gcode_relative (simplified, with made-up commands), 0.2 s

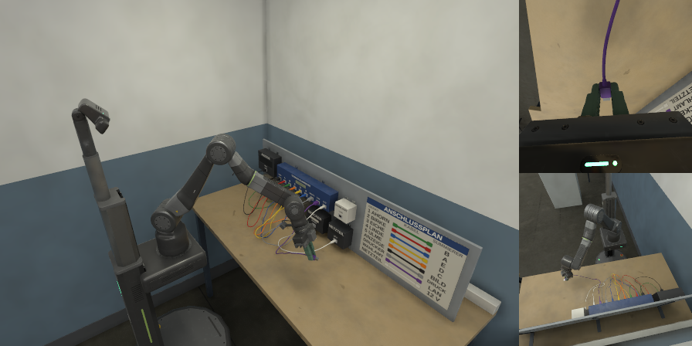R 468 -513 176, 15 -35 -93, 91 42 -1, 16. Base. Camera -244 -1195 1053, 50 74 -45, 82 -57 -3

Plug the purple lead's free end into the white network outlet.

G91 G1 X1.7 Y15.1 Z29.5 A0.3 B-0.2 C8.0 S0.0
